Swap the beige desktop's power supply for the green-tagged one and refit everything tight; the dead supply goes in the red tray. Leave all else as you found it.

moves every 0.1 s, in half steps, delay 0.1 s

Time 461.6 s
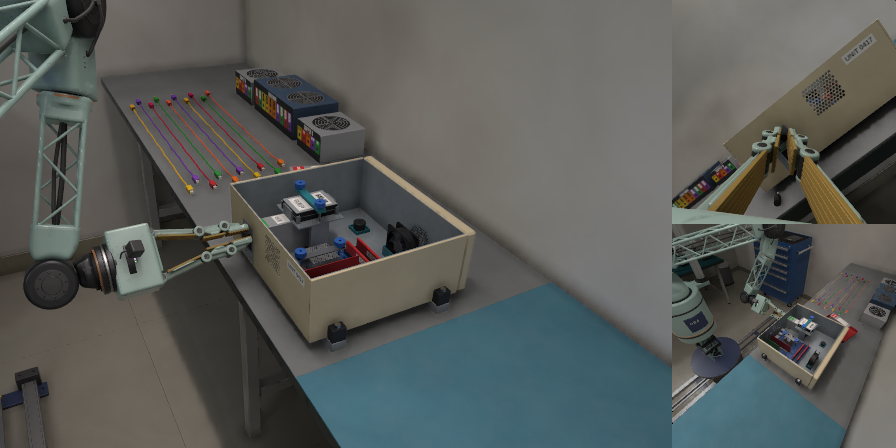C532 R458655487587501549532575442013e388548497

R500500500548498525500
R500500500564498535500
R500500500561500536500
R500500500544502526500
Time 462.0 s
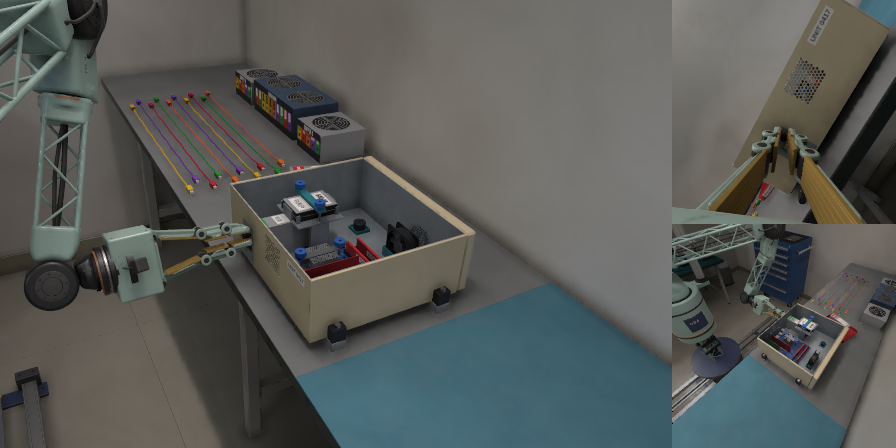C532 R458655487587500550514596475013e388549497

R500500500530502517500
R500500500525500513500
R500500500525500513500
R500498500524500515500
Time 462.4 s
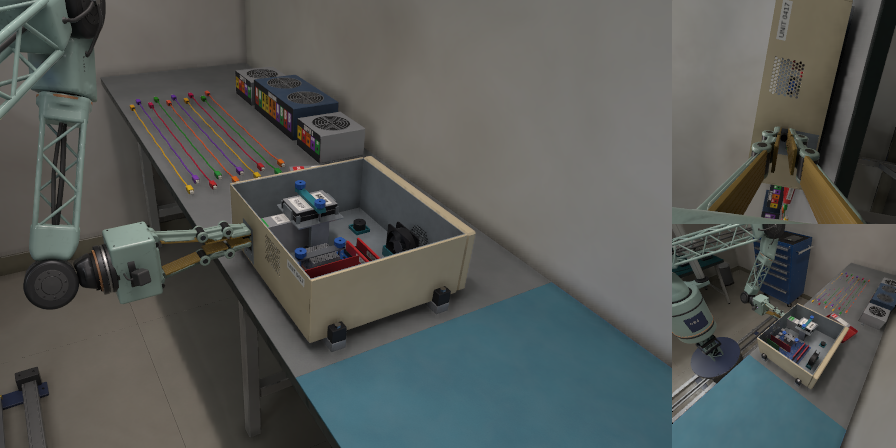C532 R458655487587500549501600497013e388549497

R500498500524500515500
R500498500523500512500
R500500500527500514500
R499498502543500524500
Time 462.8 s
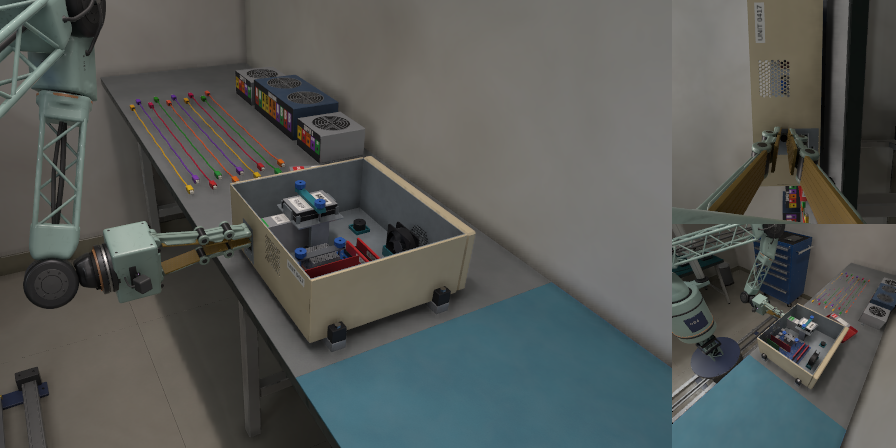C532 R458655487587500549491598515013e388548497

R500498500560500534500
R500498500564500535500
R500498500539500522500
R500498500514500507500
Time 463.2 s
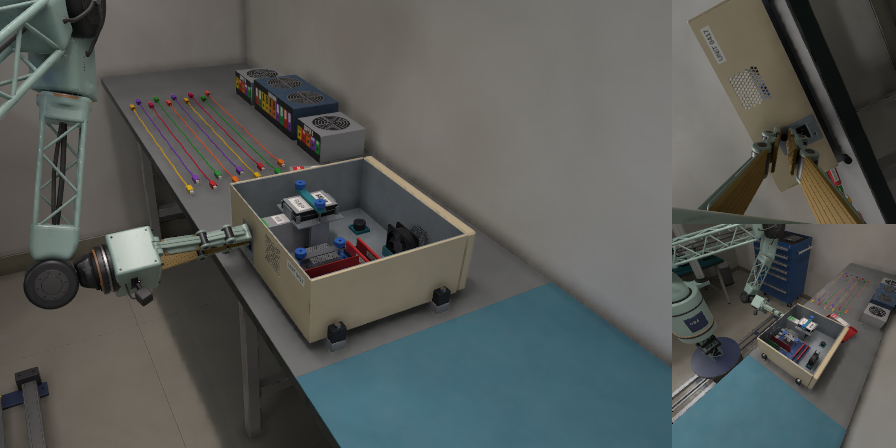C532 R458655488587500549470580552013e388548497

hold
hold
R501498498470500483510
R501498498440500466506
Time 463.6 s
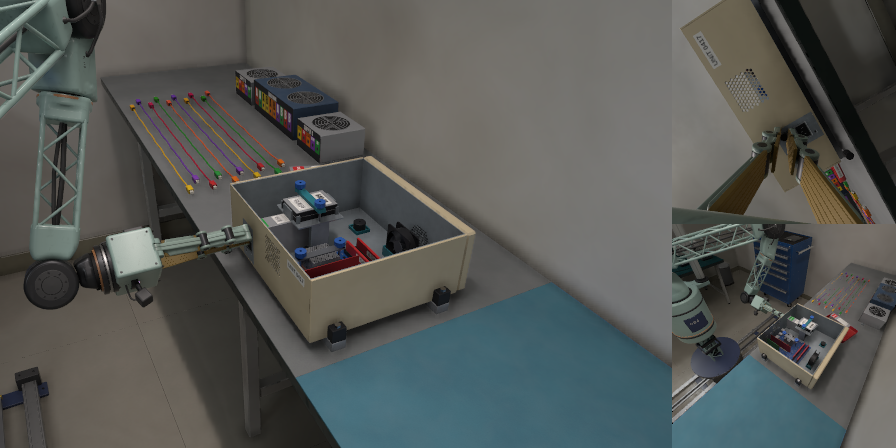C532 R458655488587500549470580552013e388549497

R501500498428500458500
R500500500428500458500
R500502500428500458500
R500500500428500458500
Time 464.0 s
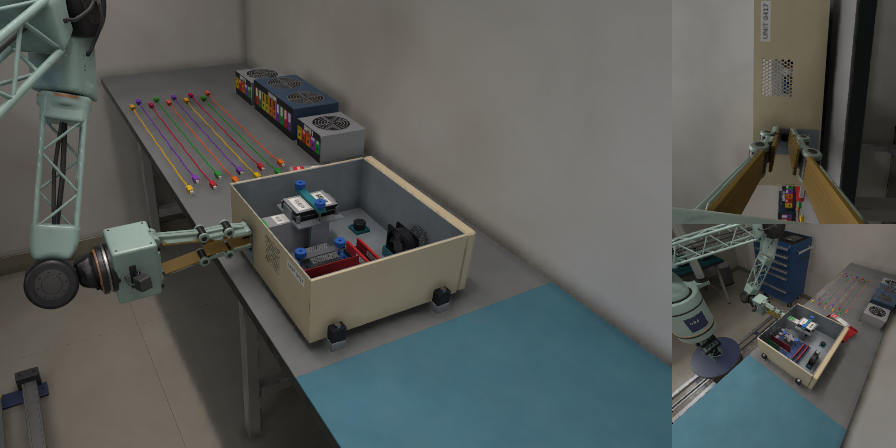C532 R458655487587500549498600502019e388548497

R500500500427500460500
R500500500429500460500
R500500500429500460500
R500500500428500458500
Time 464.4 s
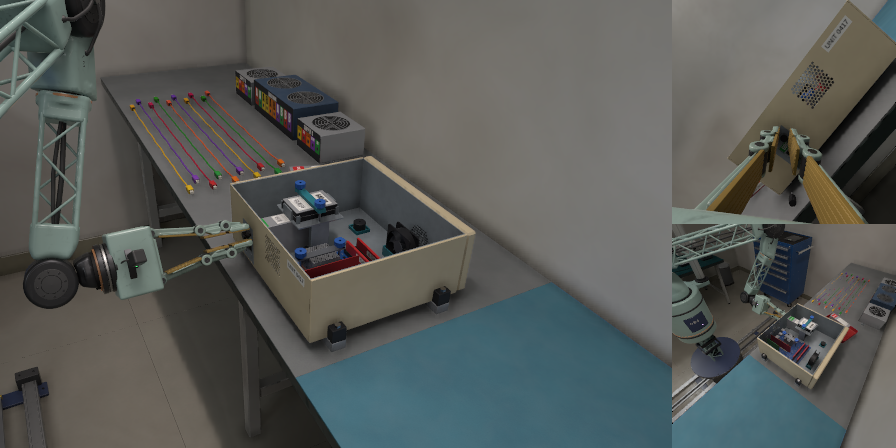C532 R458655487587501549527583451019e388548497

R498498499428500458500
R500500500427500460500
R500500500429500460500
R500500500429498460500
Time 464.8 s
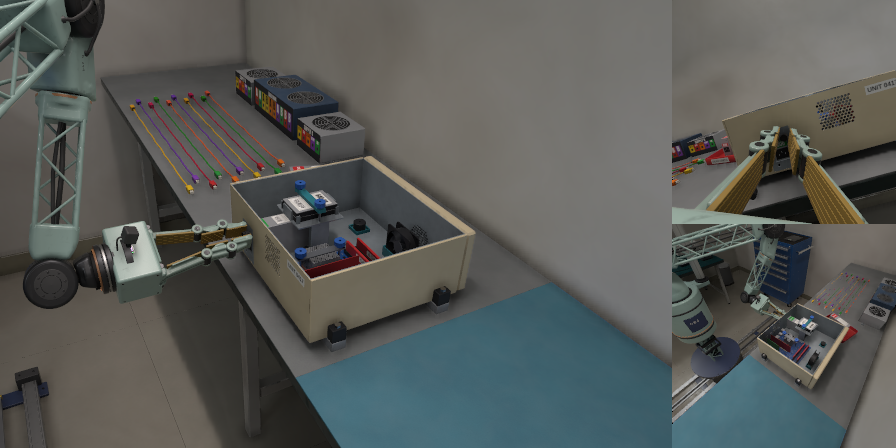C532 R458655487587500549546534418019e388548497

R500500500427498460500
R500500500427500460500
R500500500430500458500
R500500500430500458500
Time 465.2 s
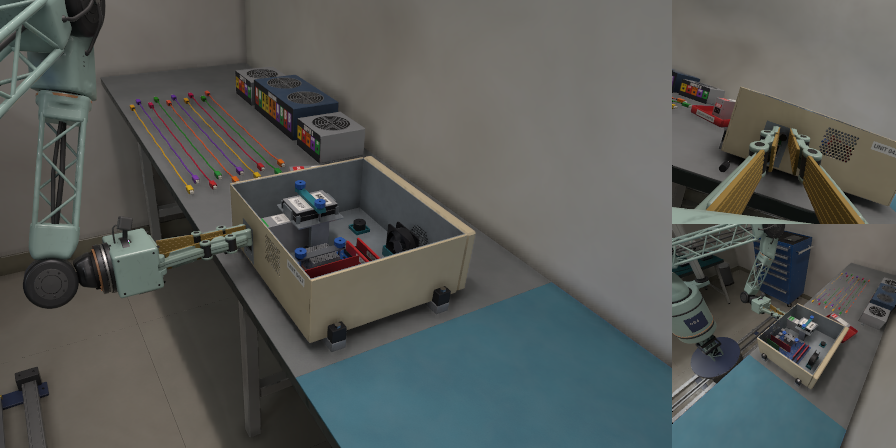C532 R458655487587500549547473416019e388548497

R500500500427500460500
R500500500427500460500
R500500500429500460500
R500500500429500460489
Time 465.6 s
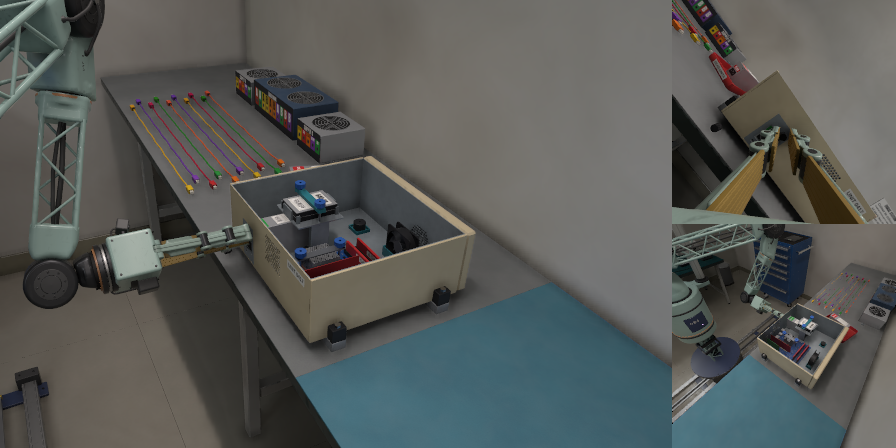C532 R458655487587500549530422446019e388548497

R500500500466500482500
R500500500523500512500
R500500500562500535500
R500498500573500540500
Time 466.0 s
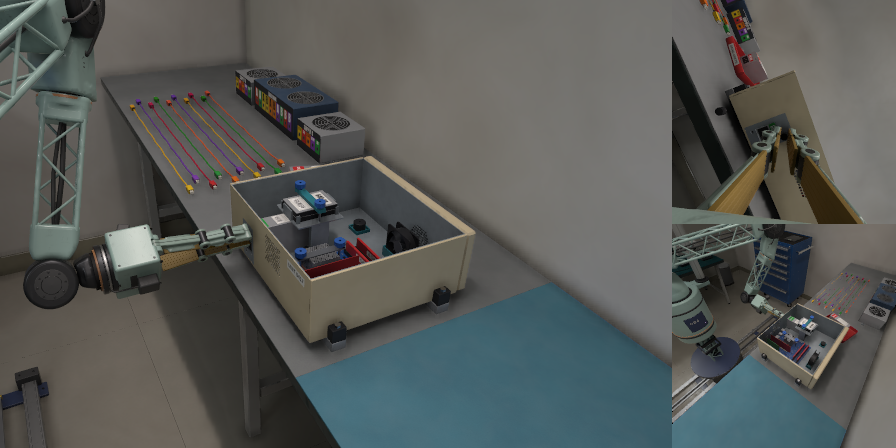C532 R458655487587500549526416453013e388548497

R500498500575500541500
R500498500575500541500
R501498498573500540500
R501500498572500542500
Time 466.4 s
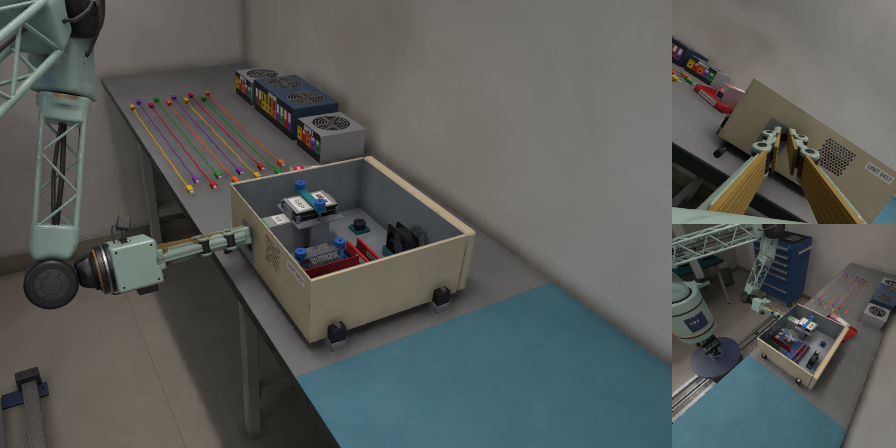C532 R458655488587500549546464419013e388548497

R501500498572500542500
R501500498573500540500
R501500498573502540500
R501500498573502540500
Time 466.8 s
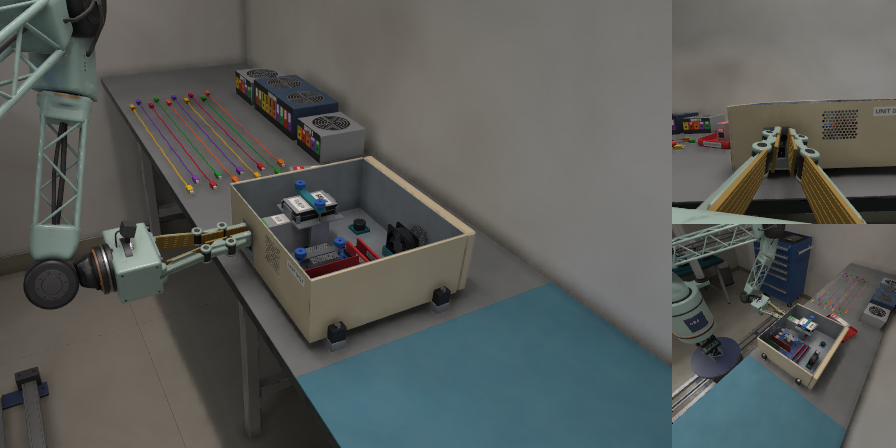C532 R458655487587500550548526416013e388548497

R500500500572500542500
R500502500572500542500
R500500500560500534500
R500500500541502523500
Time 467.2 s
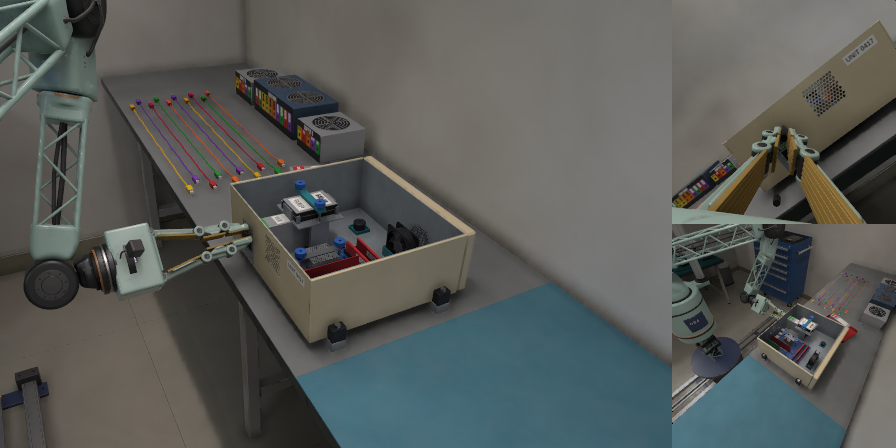C532 R458655487587500549532576444013e388548497

R500500500528500516500
R500500500524500515500
R500500500523500512500
R500500500523500512500
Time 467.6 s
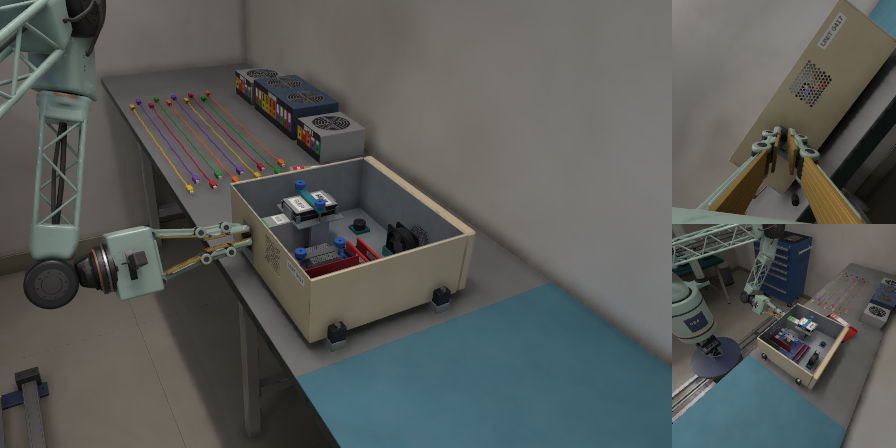C532 R458655487587500549521590462013e388548497

R500500500523500512500
R500500500524500515500
R500500500528500516500
R500500500546500527500
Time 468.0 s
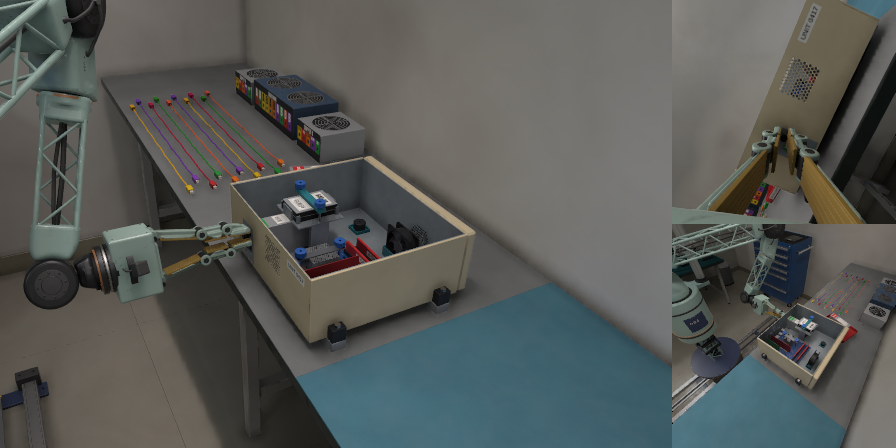C532 R458655487587500549511597479013e388548497

R499500502564500535500
R500500500571500540500
R500498500573500540500
R500498500572500542500
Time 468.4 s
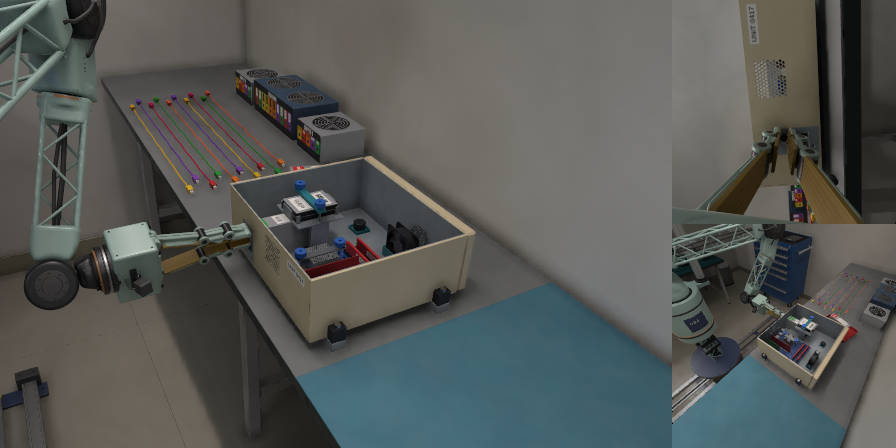C532 R458655487587500549486596525013e388549497

R500498500556500533500
R500498500528500516500
hold
hold
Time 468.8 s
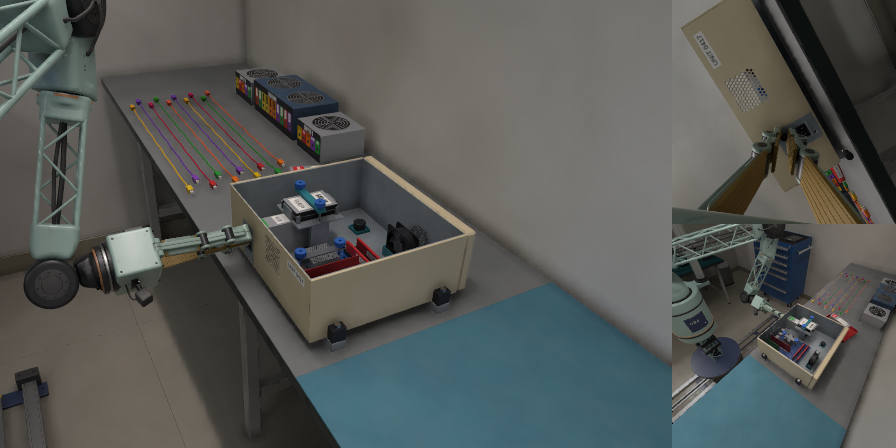C532 R458655487587501549469578554013e388548497

R500498500471500481510
R500498500441500464506
R500498500428500458500
R501500498428500458500
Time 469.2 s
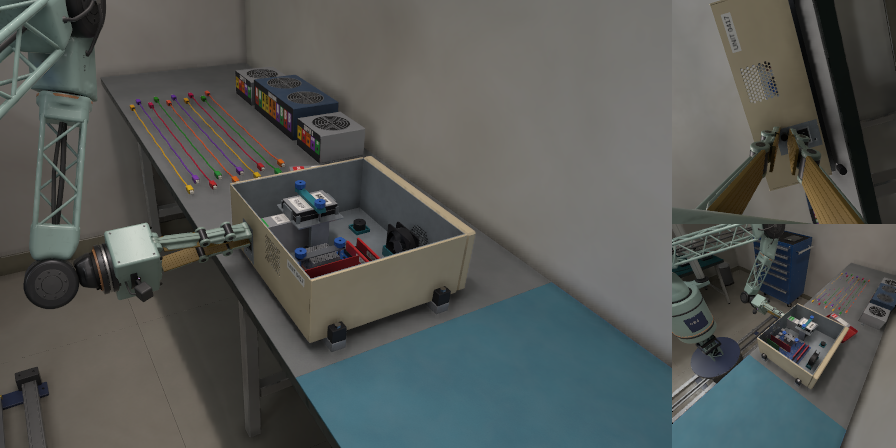C532 R458655487587500549484594529019e388548497

R500502500427500460500
R500502500429500460500
R498500499430500458500
R500500500428500458500
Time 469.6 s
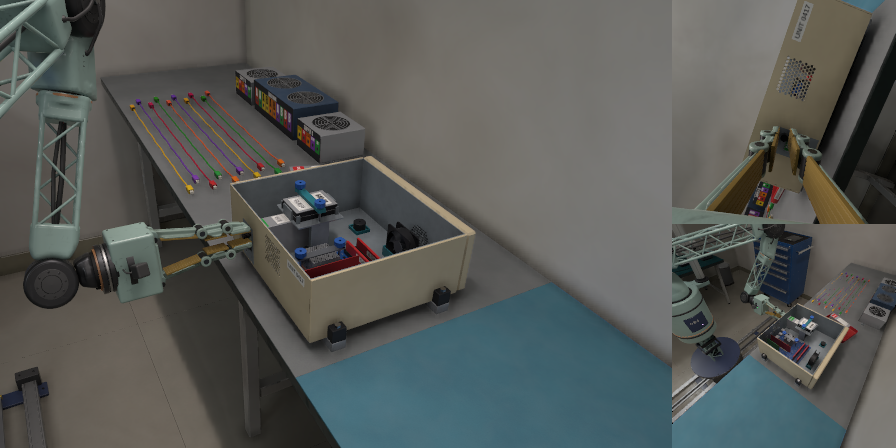C532 R458655487587500549514596475019e388548497

R500500500427500460500
R500500500429500460500
R500500500429500460500
R500500500427500460500
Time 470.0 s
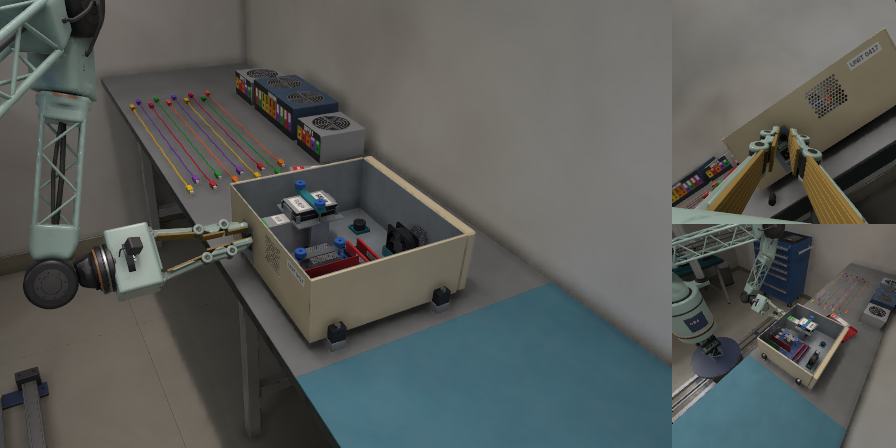C532 R458655487587500549538561431019e388548497

R500500500427498460500
R500500500429498460500
R500500500430500458500
R500500500428500458500
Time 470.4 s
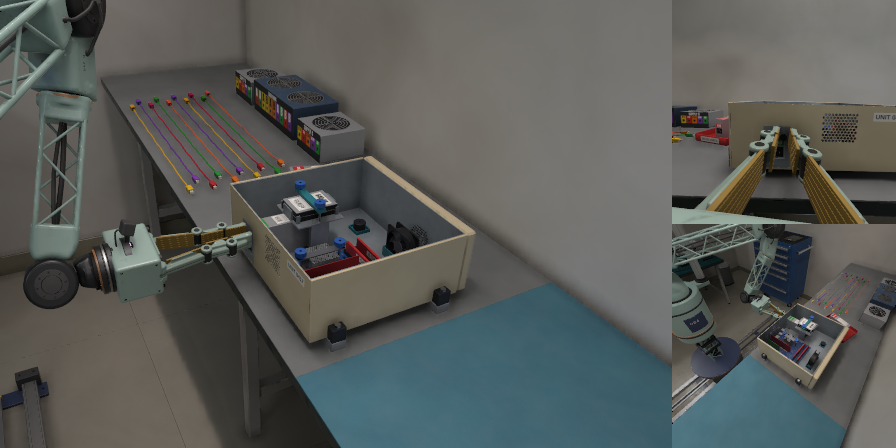C532 R458655487587500549549504413019e388548497

R500500500427500460500
R500498500429500460500
R500500500429500460500
R500500500427500460500
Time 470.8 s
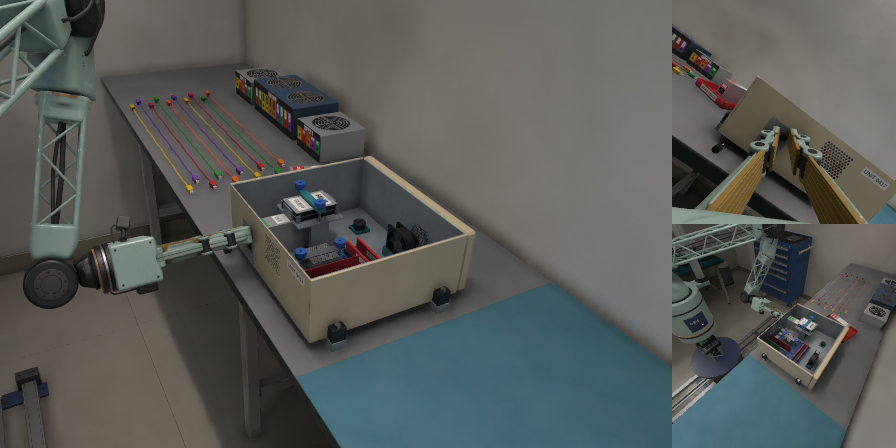C532 R458655487587500549541445427019e388548497

R500500500427498460500
R500500500429498460489
R500500500467500480500
R500500500523500512500
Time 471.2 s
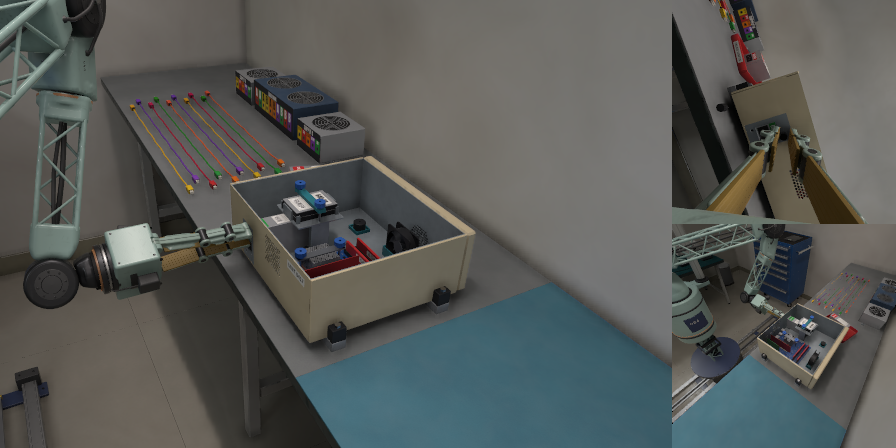C532 R458655487587500549519408466019e388548497

R500500500562500535500
R500500500573500540500
R500500500573500540500
R500498500571500540500
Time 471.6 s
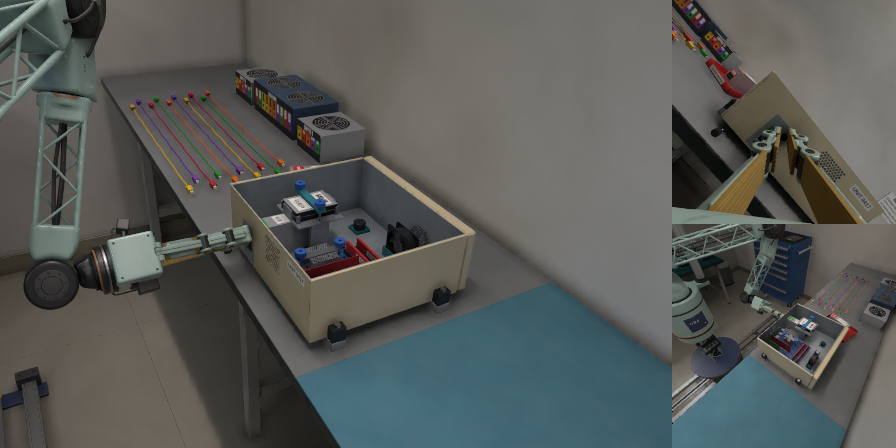C532 R458655487587500549539438432013e388549497

R501498498570500542500
R501498498572500542500
R501500498573502540500
R501500498573502540500
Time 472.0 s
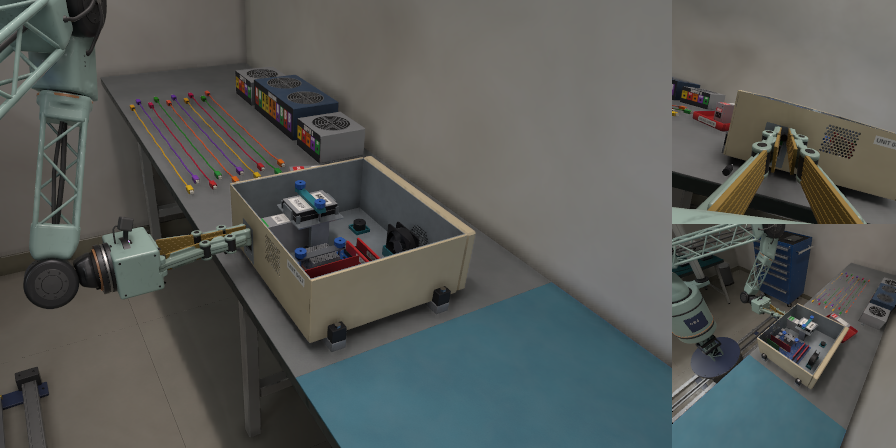C532 R458655488587501550550495413013e388548497

R501500498573502540500
R501500498572500542500
R500500500572500542500
R500500500573500540500
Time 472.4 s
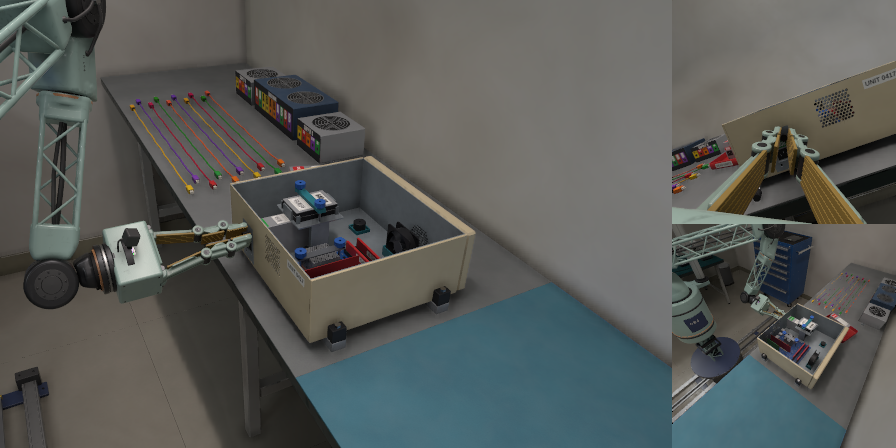C532 R458655487587500549541554427013e388548497

R500500500573502540500
R500502500573500540500
R500500500572500542500
R500500500572500542500
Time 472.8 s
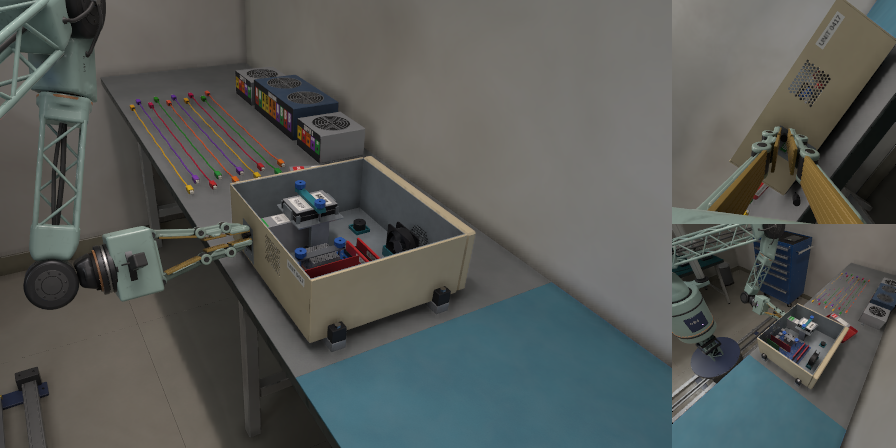C532 R458655487587500549518593468013e388549497

R500500500572500542500
R499500502573500540500
R500498500573500540500
R500498500572500542500
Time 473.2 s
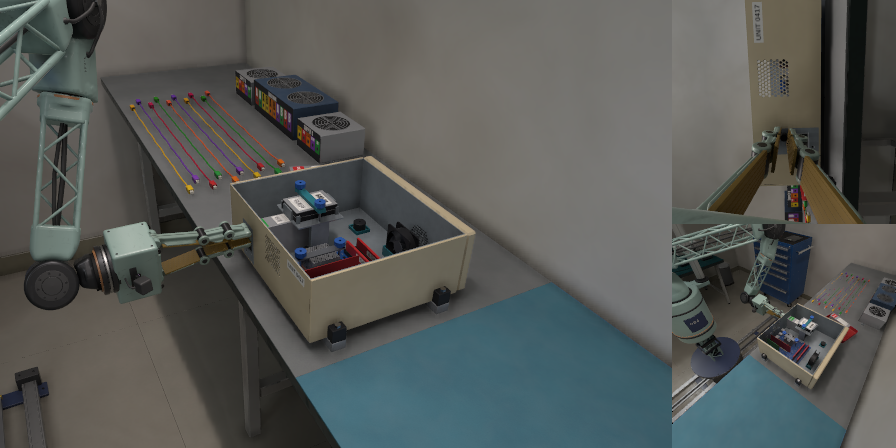C532 R458655487587500549484595528013e388549497

R500498500563500537500
R500498500538502520500
hold
R501498498502500501500
